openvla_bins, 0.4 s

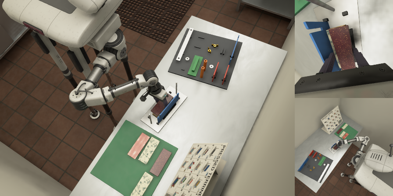R 80 27 1495, 29 57 77, -72 -40 57, 56. Base. Camera 1416, -9 -44 -89

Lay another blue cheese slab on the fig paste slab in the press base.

128 128 128 128 128 128 67 128 128 128
